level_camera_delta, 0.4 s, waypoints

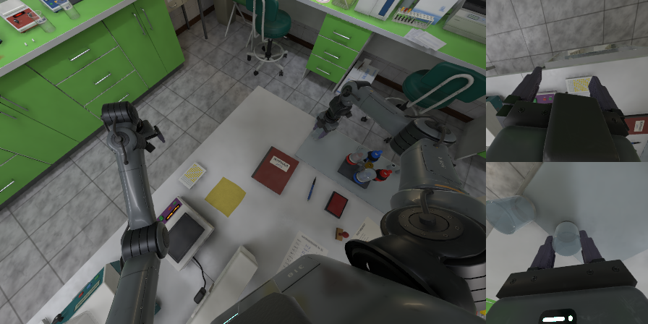R 413 763 472, 0 100 0, 35 0 -94, 48. L -379 586 305, -16 98 7, 84 10 53, 94. Camera 814, 0 93 36, 100 0 0

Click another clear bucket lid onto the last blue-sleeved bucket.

R502490499500500500490 L500500500
